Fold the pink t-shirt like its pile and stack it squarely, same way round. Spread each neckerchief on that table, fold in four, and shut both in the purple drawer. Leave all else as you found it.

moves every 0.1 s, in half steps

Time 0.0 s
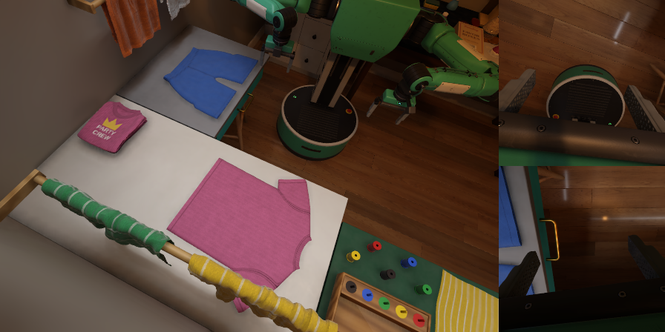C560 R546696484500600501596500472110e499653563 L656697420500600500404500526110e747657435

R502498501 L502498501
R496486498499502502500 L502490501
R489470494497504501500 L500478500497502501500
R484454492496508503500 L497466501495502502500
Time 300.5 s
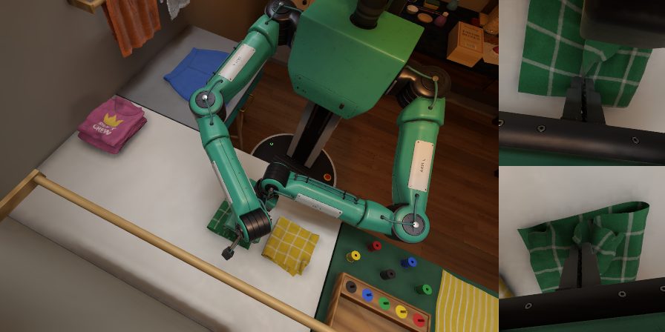C560 R507720309483596521412475540003e483652383 L517718326471595492412476541003e621667302

hold
R499498502 L501498503
hold
hold
hold
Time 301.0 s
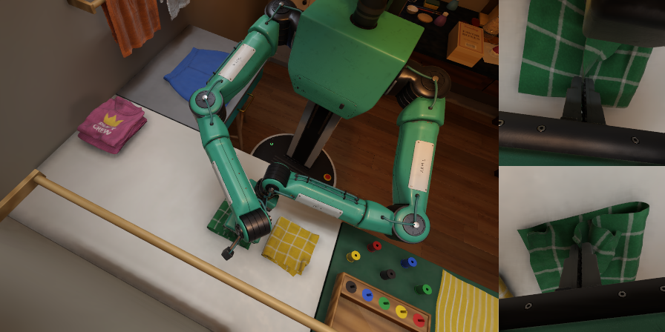C560 R507720309483596521412475540003e483652383 L517718326470595492412476541003e622667302

R504502500 L504502500
R508504498499500497500 L511504497499500497500
R514506496 L514506496
R514506494499500497500 L514506496499500497500
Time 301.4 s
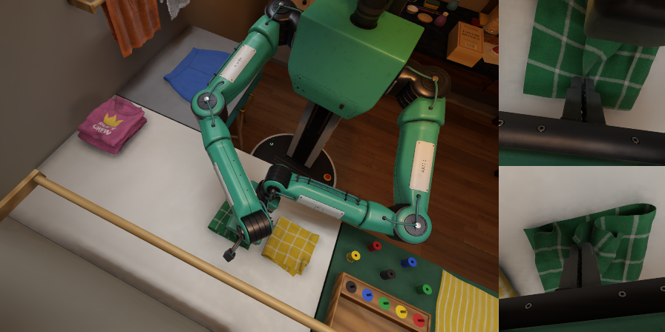C560 R509721307484597521411477540003e484653382 L520720325471595492412477541003e623667302

R514506494 L514506496
R512504495498502499500 L511504497
L507502499
R502498501498500499500
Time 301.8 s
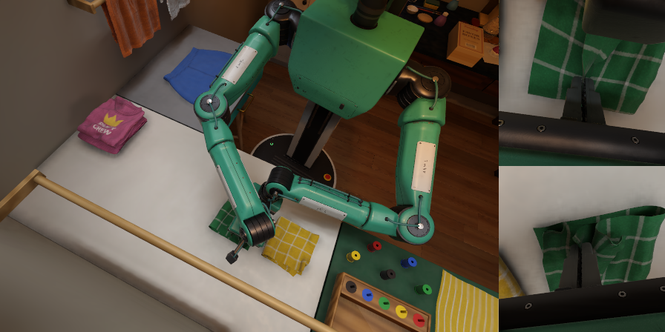C560 R511722306485597520412478541003e486654381 L522721324472596491412478541003e625668301

hold
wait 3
L499498502
L496498503
hold
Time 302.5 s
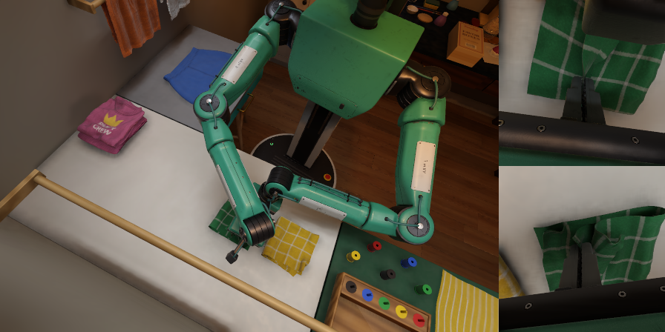C560 R511722306485597520411478541003e486654381 L521721324472596491412478541003e625668301

hold
hold
R498496504499500497540 L501496503498498495540e487490500
R495492504498500492540 L501494503496500491540e478486499
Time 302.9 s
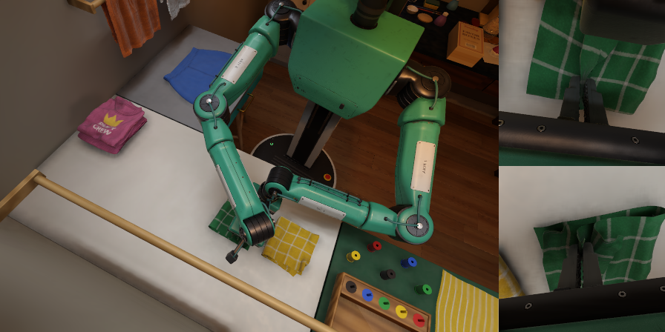C560 R511722306486597520411479541015e486654382 L521721324473596491411479540018e624667301

R494488506494500490540 L498494504494500490533
R494488506494500490533 L497494505492500489500
R493488505495500488500 L497492505493500487500
R493488505493500487500 L500492504493500487500
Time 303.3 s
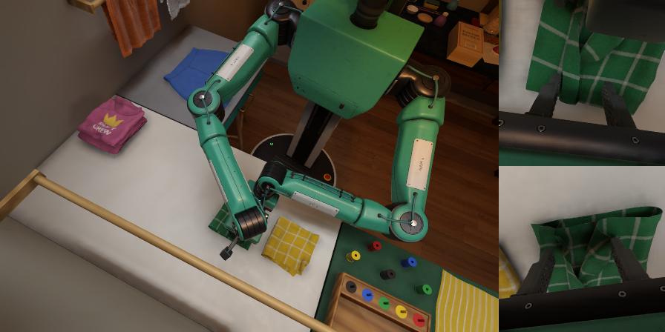C560 R510720307493598517410486542070e481654385 L521719325480597487410487541051e618664302

R493488505493500487500 L500492504495500488500
R494488506495500488500 L498492504495500488500
R495488504497500489500 L498494504495500488500
R496490503496500491500 L500496504496500491500
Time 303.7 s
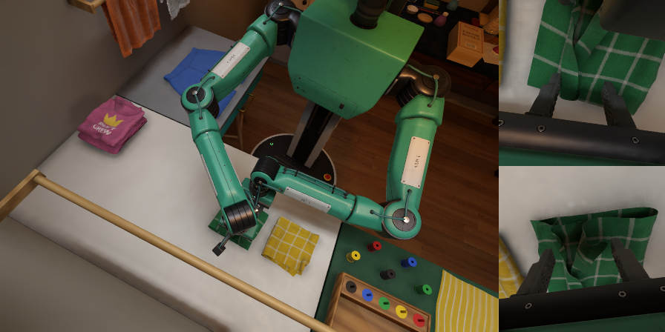C560 R508717308503599512409498542070e476655389 L520718325490598483409498542051e612662303

L500496504
L502496501498500499500
hold
hold
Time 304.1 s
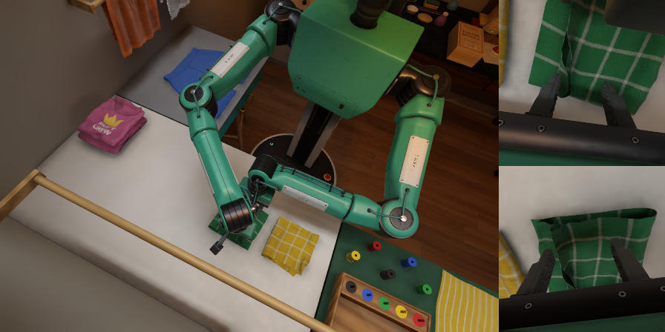C560 R508717308505599511409500542070e475655390 L520718325492598482409501542051e611661303

R501498503
hold
hold
R504508497497500496496 L503502504499500497500
R506518494498500492500 L507506504497500494500
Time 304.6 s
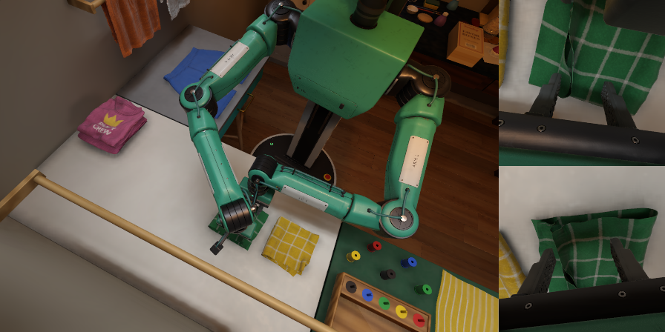C560 R508717307505599511409500542068e475656390 L520718325492598482409501542051e610662303

R509518491496500491496 L510508503496500491500
R515512490496500491500 L512504499496500491500
R518506492495498488496 L518500496494502490500
R523500492493500487500 L523498492493502487500
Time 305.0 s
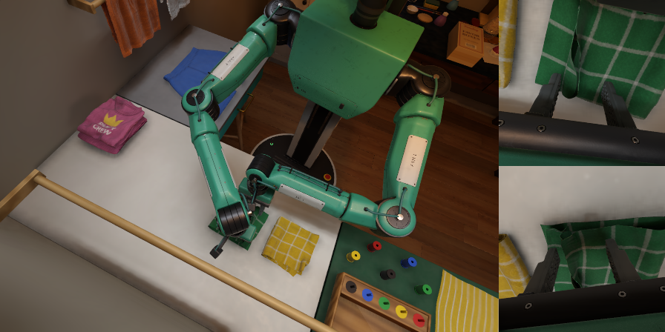C560 R510721305512599508410508542058e477659390 L522720325499598479409508542051e609661303

R525496491493500487496 L526498489494500486500
R529496488492500485500 L529498488492500485500e495486497
R529498488491500484496 L529498488492500485500e492484498
R528498490492500482500 L528496490493500483500
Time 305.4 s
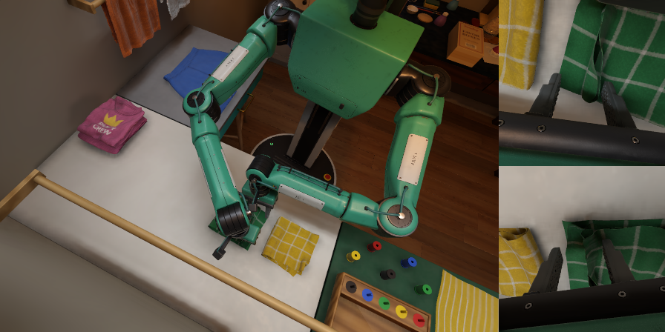C560 R516721303523597503411520541050e477662391 L528720323509596473411520542051e608658303

R525496491493500483500 L526496489492500482500
R525494491492500485500 L526496489492500485500
R528496490493500487500 L528496490493500487500e496478495
R528498490495500488500 L529498488495500488500e495464493
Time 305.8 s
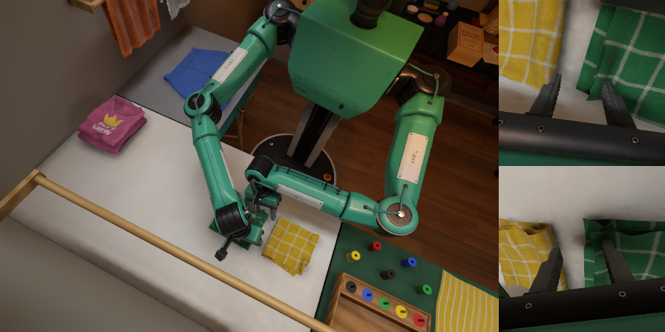C560 R521721300535594498414533540050e478665391 L534719320521593469414533540051e607655302

R524496490496500491500 L524496490496500491500e498474495
R517496493497500494500 L517494493497498494500e502490496
R510490498498500499500 L510490498e504496497
R504484502 L502484501501500503500
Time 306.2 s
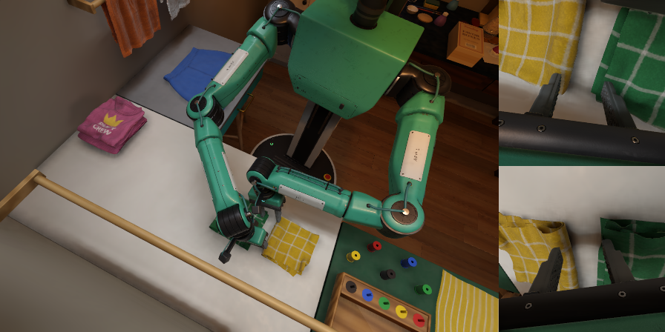C560 R526720298540592495416539539050e480666390 L538718318526590466416539539051e607651301

R499476502502500505500 L499476502502500505500
R498470504502500508500 L498470504503500506500
R497462505505500512500 L495466504504500509500
R494464506505500512500 L495464504505500512500
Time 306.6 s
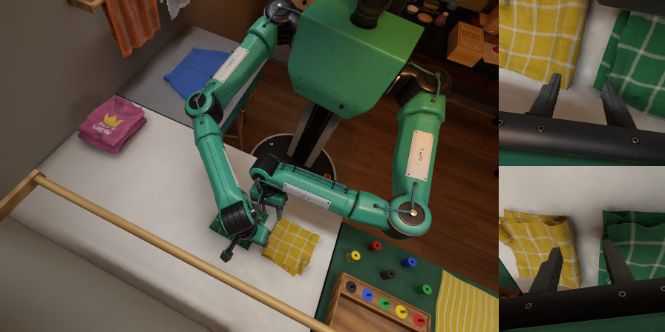C560 R525714298535594497414533539050e479661389 L538712318521592468414533540051e610649300

R498476504503500506500 L498476504
L499492502501500503500
hold
hold
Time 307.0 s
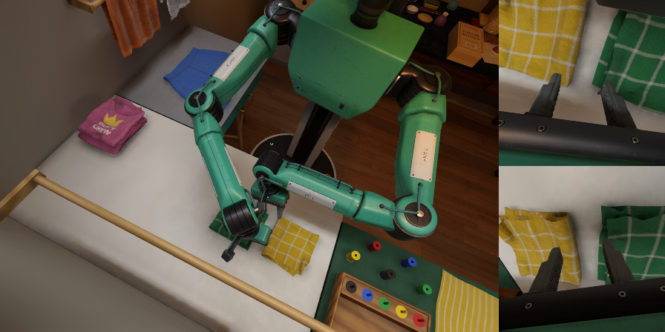C560 R525711298532595499413530540050e479659388 L537709318518594470413530540051e611648299

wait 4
L502498501
hold
hold
L501498503
B497500502
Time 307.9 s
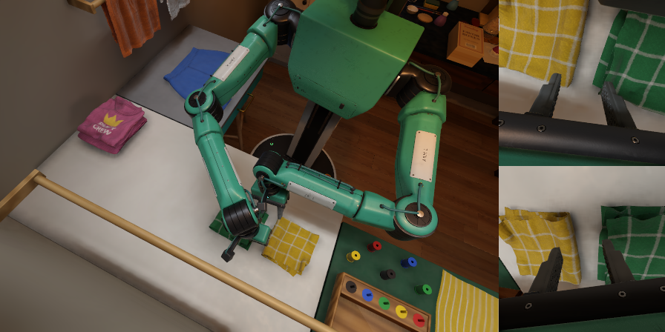C560 R525711298532595499413530540050e479659388 L537709318518594470413530540051e612648299

B486498506
B472495513
B459493519
B449491524
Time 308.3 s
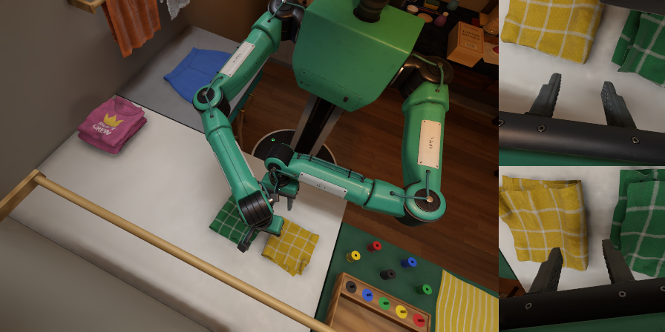C560 R535711305532595500412530537050e485659394 L546710326519594470412530537051e621648309

B443490527
R499498502 B442490528
B444490528
B450491524
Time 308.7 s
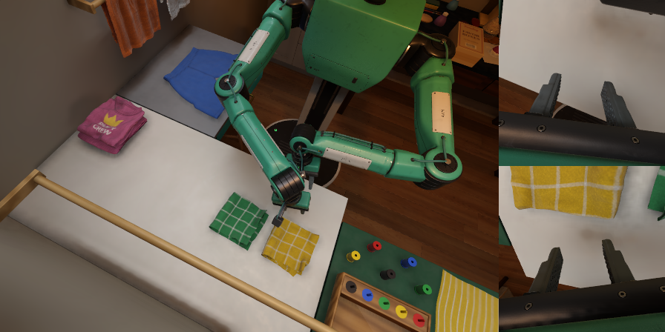C560 R559711326532595503409530528050e500659407 L569709348522594472409530529051e642648335

B459493520
B471495514
B486497507
hold
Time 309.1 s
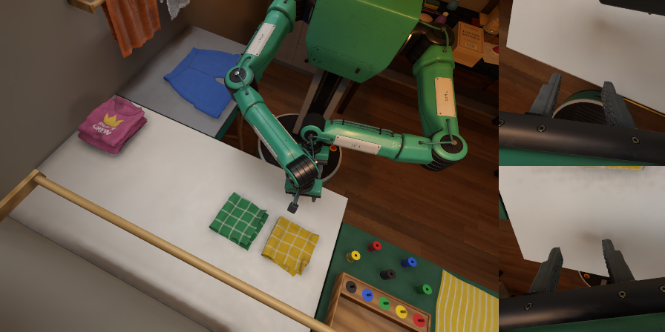C560 R567711335532595504408530525050e508659415 L576709357522594473408530525051e652648349

hold
hold
hold
hold
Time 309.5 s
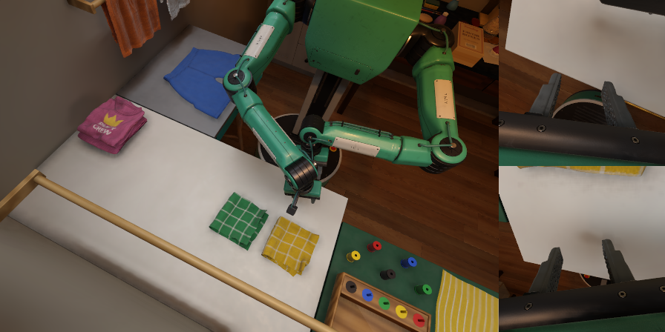C560 R567711334532595504408530525050e507659415 L576709356523594473408530526051e652648349

hold
hold
hold
hold
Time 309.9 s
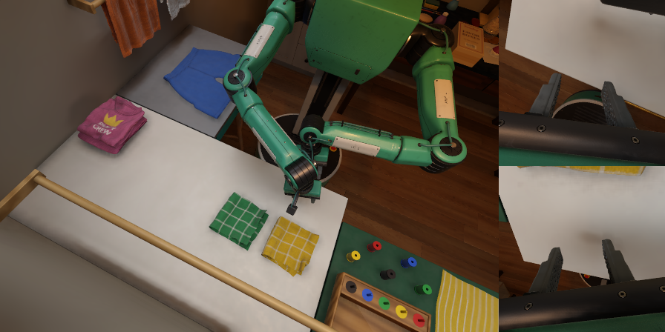C560 R567711334532595504408530525050e507659415 L576709356523594473408530526051e652648349

R488496501499502502500 L501496507500506500496
R476494498498502504500 L501494512502514501500
R470492497495504504500 L499494511501518503496
R470492497495504504500 L499494511499520502500
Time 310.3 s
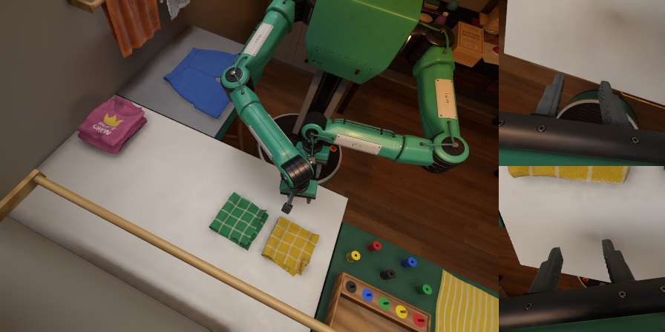C560 R562710333530596501408528527050e505658416 L576709358519594471411529535043e653648349

R467494498497504505500 L499494515500520500496
R465494497497504505500 L499494515502522501500
R463494496496504507500 L499494515501522503495
R463494496496504507500 L499494515499522502500
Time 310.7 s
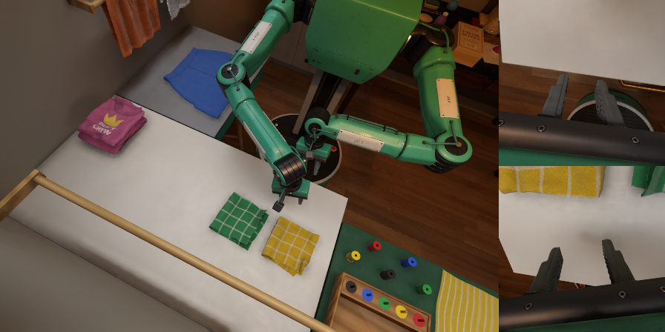C560 R554709332525597498407525529050e501656418 L575708361513594469418528549034e655647348

R462492498497504505500 L498494517499524502500
R461492497495504504500 L496496516501526503500
R459494496494504506500 L495498518499526502500
R461494497496506507500 L497498519499526502500e503492499
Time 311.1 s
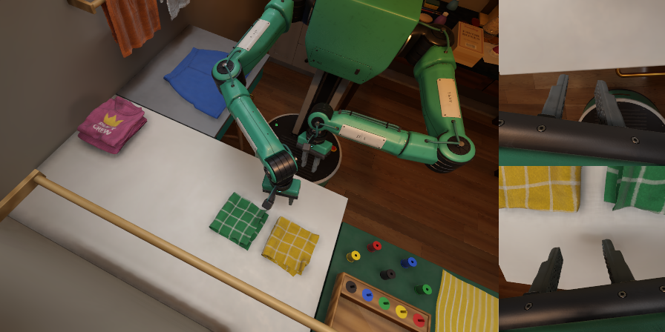C560 R546708331522597495407522531050e498655420 L574707363506594467427527563034e656646348

R462494495496506507500 L497496519499528502500e505492498
R462494495496504507500 L495496518499528502500e505494498
R461496497497504505500 L494498520499528502500e500494500
R461496497497506505500 L494498520497528501500
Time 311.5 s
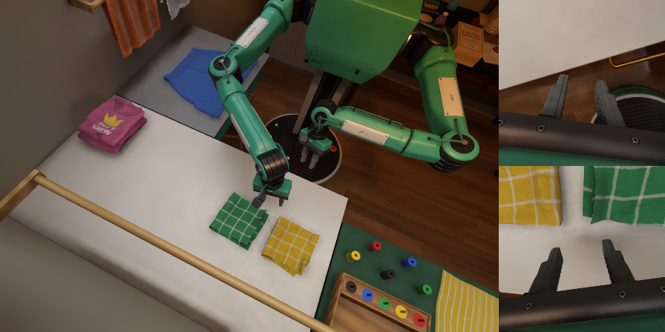C560 R536707330516598492408518534050e495653421 L573707368497594465444527578034e657644348

R462496498496506507500 L492500519497528501500
R462496498496504507500 L492500519496528503500
R462496498497504505500 L493502521496530503500
R465498497497506505500 L490504522496532503500
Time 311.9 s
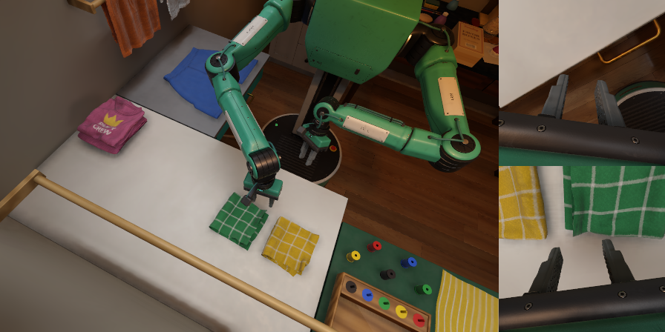C560 R528707329512599489408515537050e492652423 L571708372488593464462529588034e657643348

R467498498497506505500 L490506522495534502500
R467498498499504506500 L490506522495534502500
R467500498499504506500 L489508521494534503500
R469500499497504505500 L489512521492534502500e498496499
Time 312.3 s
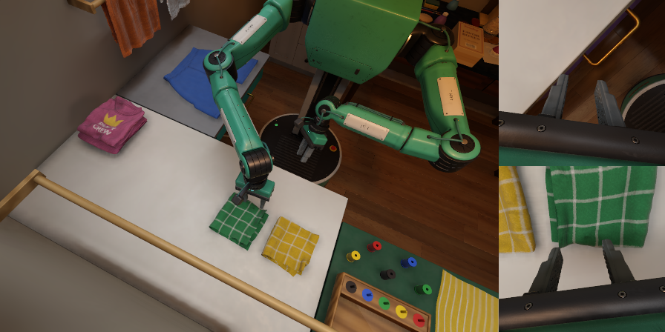C560 R520707328507599487409511540050e490651424 L568710376477591464485533593034e658643347

R469500499497506505500 L489514521492534502500e498496499
R469500499497506505500 L487512520494532503500
R469500499497504505500 L489514517494530503500
R470500500499504506500 L489514517491528504500
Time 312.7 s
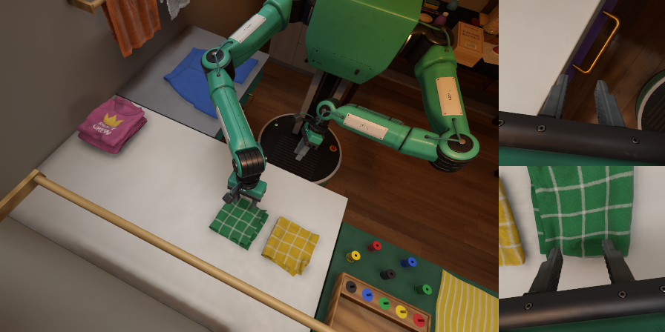C560 R513708327502599485410509543050e488650426 L565713380467588466507538592034e657643347

R473502499499504506500 L490514515491524504500
R475502500497504505500 L489516512494522503500
R475502500498504504500 L490518510494520503500
R478502499500504504500 L490520510491518504500
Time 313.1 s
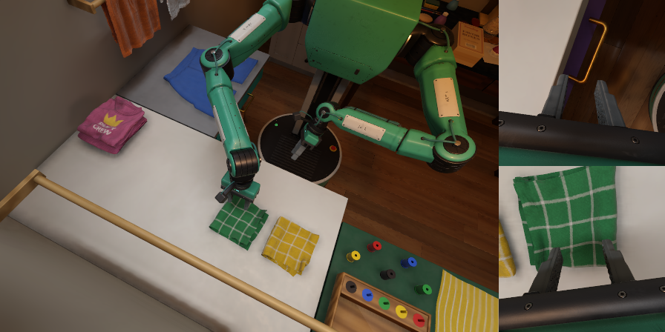C560 R507709327499599484412506546050e487650427 L563717382459585467521544587034e657645348

R479502500500504504500 L491524509489516503500
R482502500498504504500 L492526507490514502500e489512503
R481502501498504504500 L492526507490512502500e489512503
R483502502 L494528508489512503500e491516504
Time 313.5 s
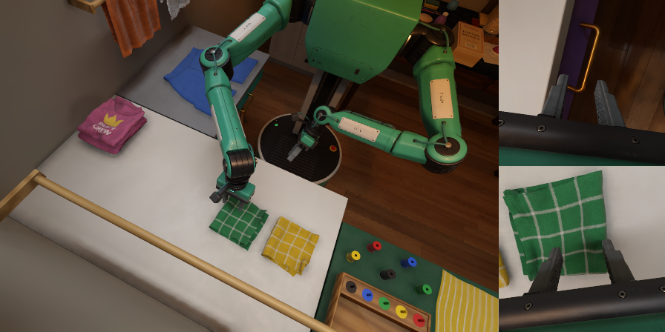C560 R504710327496599484413504549050e487649427 L561722383455582465528550582034e654648349

R484502500500502504500 L494528506489512503500
R486502501500504504500 L494526506492510502500
R488502501 L494526506492508502500
R488502501499502502500 L495522504492506502500
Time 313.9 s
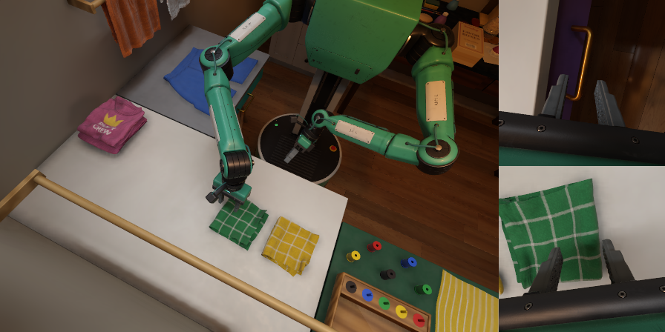C560 R500711326493598484414502550050e487649427 L559729384450578463534557575034e653652350

L498512504495504502500
hold
hold
R501498503
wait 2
L500498500
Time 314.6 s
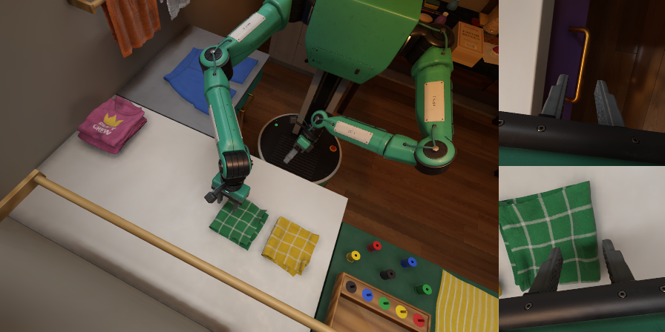C560 R499711327493598484414502551050e487650427 L559730385450578462534558574034e652654350

L501498498
hold
hold
hold
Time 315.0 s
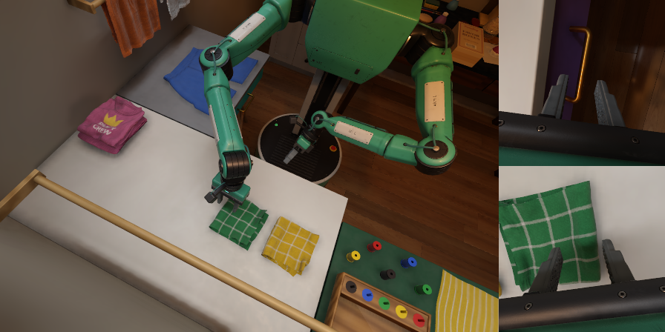C560 R499711327493598484414502551050e487650427 L559730384450578462534558574034e652654350

L496508500500500500497
L492518498
L489524494
L488526493
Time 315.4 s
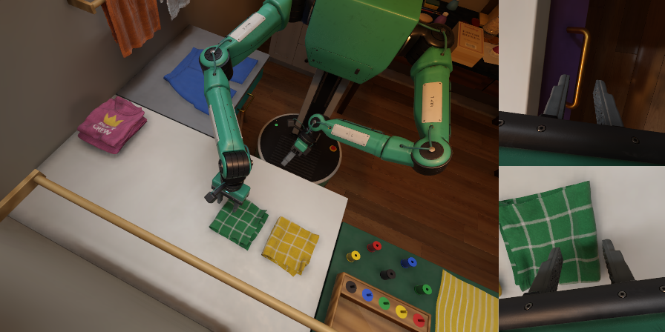C560 R499711327493598484414502551050e487650427 L557735383450578462534558574031e651656351

L488528493e486510504
L486526492
L485524490
L486526492
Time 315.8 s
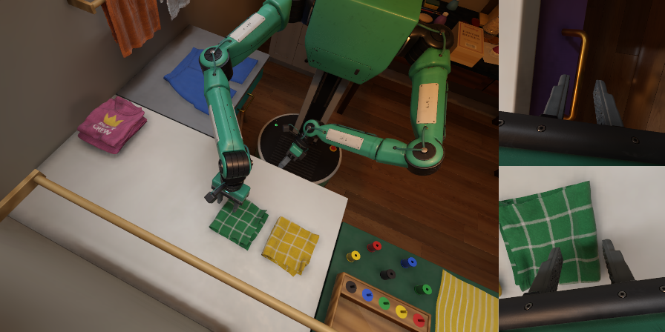C560 R499711327493598484414502551050e487650427 L553741381450578462534558574031e649659352

L487524491
L488520489
L489516492
L490512493
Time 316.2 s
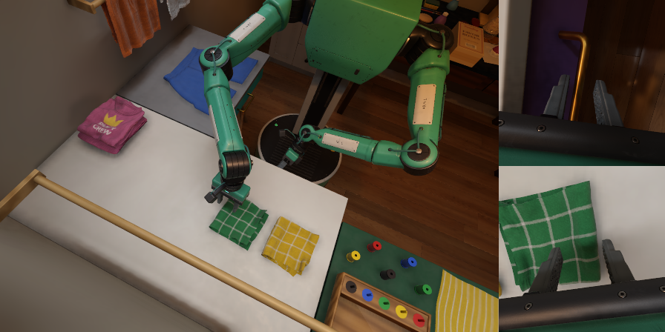C560 R499711327493598484414502551050e487650427 L551745379450578462534558574031e647661353

L495506497
hold
hold
L502498501
L500500500500500500470
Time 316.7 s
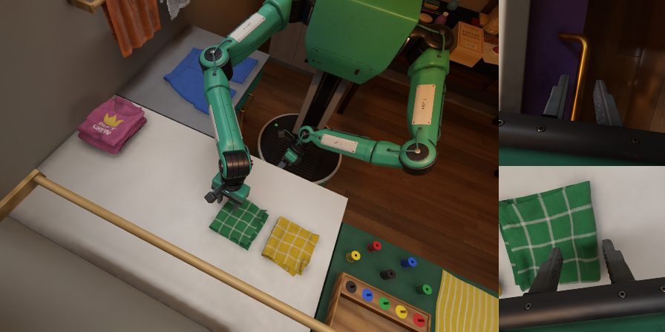C560 R499711327493598484414502551050e487650427 L550746378450578462534558574031e646662354

hold
hold
L503502506
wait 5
L504502509
L505502512
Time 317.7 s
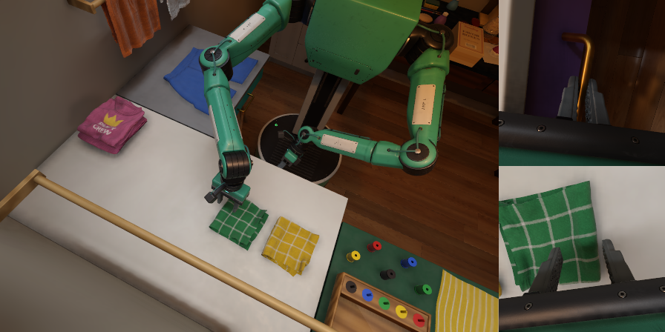C560 R499711326493598484414502551050e487650427 L550746378449577462534559574010e646662353

L508502518
L512502524
L515502531
L517502536
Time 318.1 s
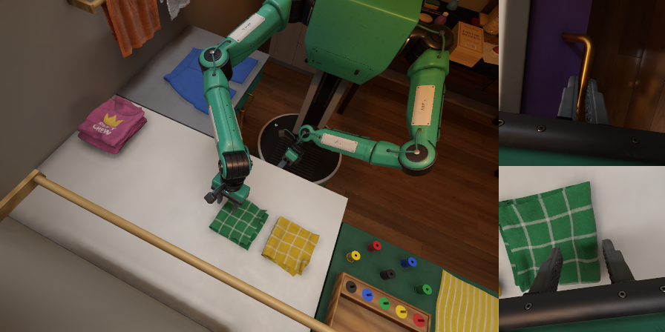C560 R499711326493598484414502551050e487650427 L551746379449577461533559574010e647663354

L520502540
L521502545
L524502549
L525502554
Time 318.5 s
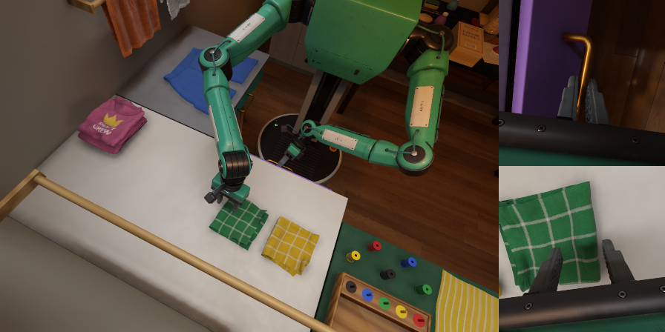C560 R499711326493598484414502551050e486650427 L554746386449577461533559573010e647666355

L526502557
L528500558
L529500561
L529500561
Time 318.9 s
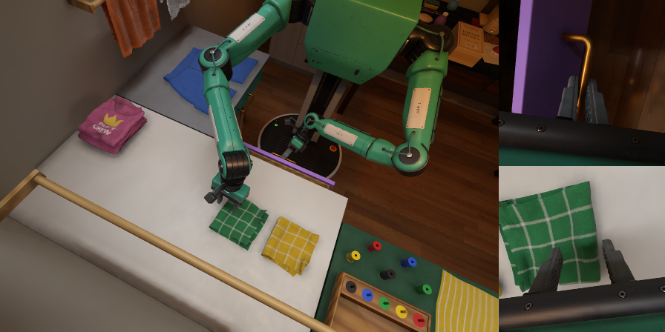C560 R499711326493598484414502551050e487650427 L558746396449577461533559573010e647670357

L529500561
L527500560
L528500558
L527500560
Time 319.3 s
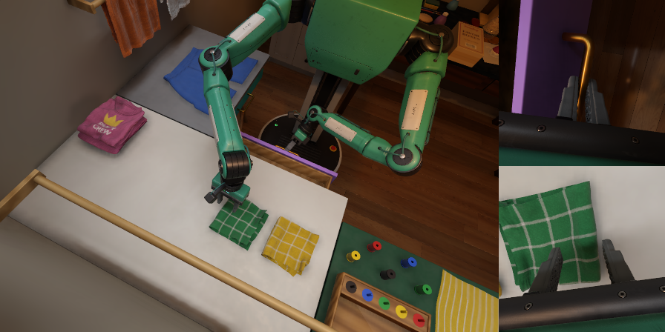C560 R499711326493598484414502551050e487650427 L563746405450577461533559573010e646676359

L528500558
L527500555
L523500551
L521500545
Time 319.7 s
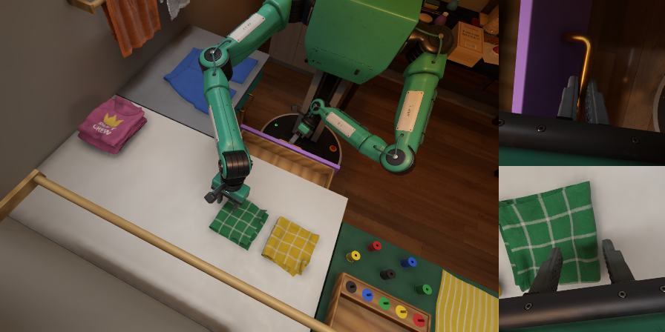C560 R499711326493598484414502551050e487650427 L567746414450577461533559573010e645681363

L519500542
L518500539
L515500531
L509500521
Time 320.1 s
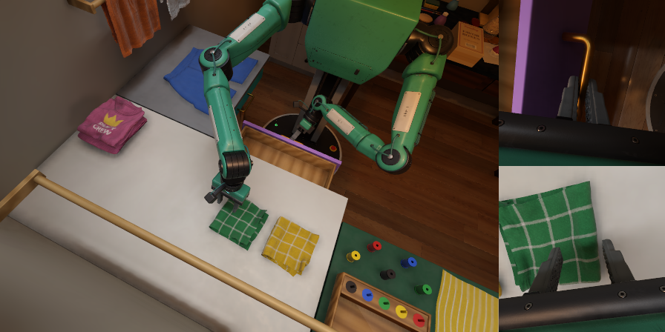C560 R499711326493598484414502551050e487650427 L569746420450577461533559573010e644684365

hold
hold
L508500515
L509500521
L510500524
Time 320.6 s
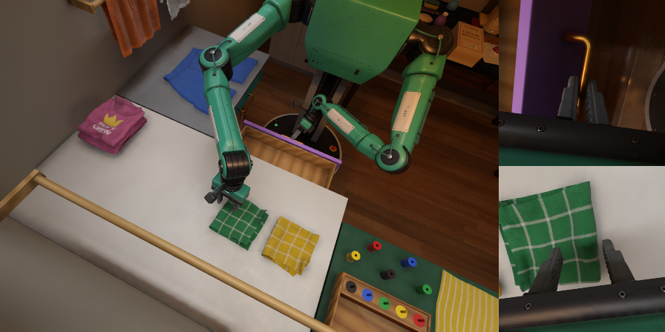C560 R499711326493598484414502551050e487650427 L570746420450577461533559573010e644685365

L510500524
L510500524
L512500524
L512500524
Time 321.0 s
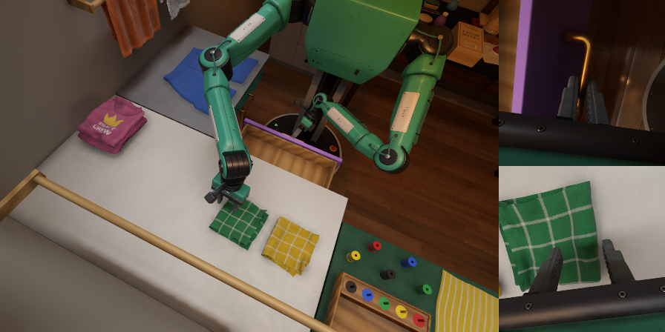C560 R499711326493598484414502551050e487650427 L571746422450577461533559573010e644686366

L510498524
L510498524e494500503
L510498524
L510498524
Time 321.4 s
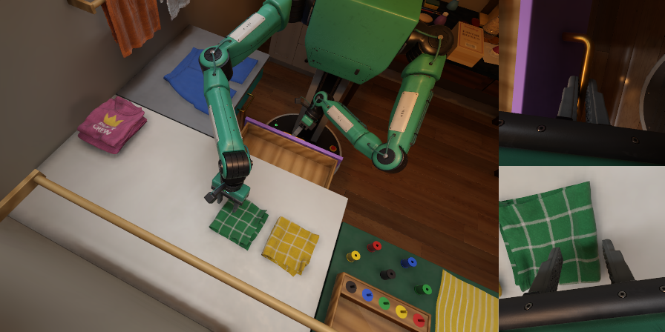C560 R499711326493598484414502551050e487650427 L572746425450577461533559573010e643687367

L512498524
L512498524
L510498524
L510498524
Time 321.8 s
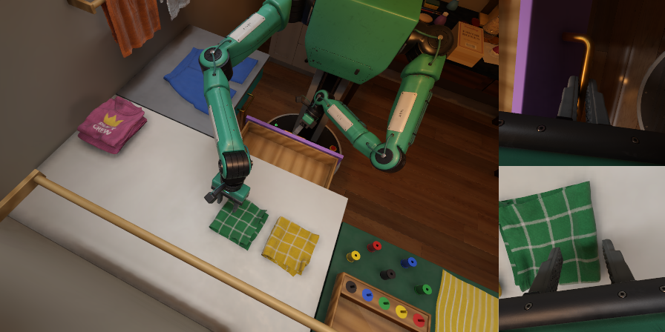C560 R499711326493598484414502551050e487650427 L573746427450577461533559573010e642688369

L512498524
L512498524
L510498524
L510498524
